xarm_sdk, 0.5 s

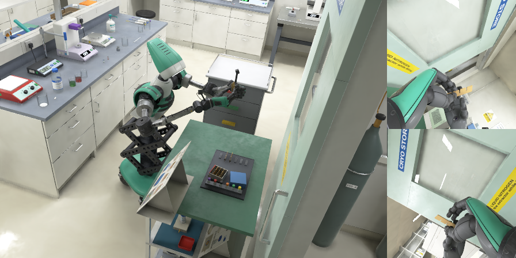R 614 -188 471, 25 91 32, 95 -29 7, 20, tips 15 29 124, 24 64 125, 6 65 125, -10 40 66, -22 39 59. L 624 -158 458, -23 -93 29, -97 21 -8, 0, tips 15 -41 124, 24 -54 126, 6 -53 125, -10 -43 56, -22 -42 51. Base. Camera 990 -1858 1386, -27 77 -58, 92 39 9
right.set_servo_cartesian([613.7, -187.6, 470.9, 12.3, -70.6, -118.5])
right.set_gripper_position(178)
right.move_thumb(15.3, 29.4, 124.1)
right.move_index(24.2, 64.3, 125.4)
right.move_middle(6.2, 64.6, 125.0)
right.move_ring(-9.5, 40.3, 65.9)
right.move_little(-21.5, 38.8, 59.4)
left.set_servo_cartesian([624.3, -157.6, 458.3, -16.0, -72.7, 93.0])
left.set_gripper_position(0)
left.move_thumb(14.9, -40.7, 123.6)
left.move_index(23.6, -53.5, 125.5)
left.move_middle(6.2, -53.0, 125.1)
left.move_ring(-10.2, -42.8, 56.1)
left.move_little(-22.1, -42.3, 50.7)
base.move(0.0, 0.0, 0.0)

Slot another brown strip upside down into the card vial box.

right.set_servo_cartesian([619.6, -182.2, 471.7, 12.2, -70.6, -118.9])
right.set_gripper_position(175)
right.move_thumb(15.4, 29.3, 124.1)
right.move_index(23.9, 64.4, 125.1)
right.move_ring(-9.5, 40.3, 66.0)
right.move_little(-21.4, 38.7, 59.3)
left.set_servo_cartesian([624.4, -157.5, 458.1, -15.9, -72.7, 93.0])
left.move_thumb(15.2, -49.8, 120.5)
left.move_index(22.4, -48.7, 123.2)
left.move_middle(5.6, -47.2, 122.3)
left.move_ring(-10.6, -42.3, 56.0)
left.move_little(-21.8, -42.3, 50.6)
